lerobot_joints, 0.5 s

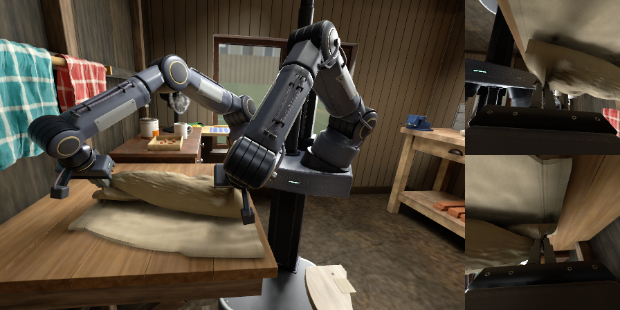R joints 8 66 -14 46 -34 97 -37, 518 -420 890, -57 -35 -75, 52 -85 0, 6. L joints -33 69 -29 74 47 96 31, 394 -64 923, -72 -44 -54, 52 -85 0, 4. Torso joints 526. Base. Camera 877 153 1156, -87 -40 -28, -43 90 4
{"right_j1.pos": 8.2, "right_j2.pos": 65.5, "right_j3.pos": -13.7, "right_j4.pos": 46.2, "right_j5.pos": -34.5, "right_j6.pos": 96.9, "right_j7.pos": -36.9, "right_grip.pos": 6, "left_j1.pos": -33.0, "left_j2.pos": 68.6, "left_j3.pos": -29.2, "left_j4.pos": 73.8, "left_j5.pos": 46.6, "left_j6.pos": 95.8, "left_j7.pos": 30.9, "left_grip.pos": 3, "t1.pos": 526.3, "forward.pos": 0.0, "left.pos": 0.0, "turn_left.pos": 0.0}

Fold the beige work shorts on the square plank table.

{"right_j1.pos": 7.9, "right_j2.pos": 70.3, "right_j3.pos": -13.9, "right_j4.pos": 39.7, "right_j5.pos": -34.7, "right_j6.pos": 100.3, "right_j7.pos": -37.8, "right_grip.pos": 7, "left_j1.pos": -29.5, "left_j2.pos": 72.7, "left_j3.pos": -30.4, "left_j4.pos": 68.0, "left_j5.pos": 46.8, "left_j6.pos": 98.4, "left_j7.pos": 29.4, "left_grip.pos": 0, "t1.pos": 526.1, "forward.pos": 0.0, "left.pos": 0.0, "turn_left.pos": 0.0}
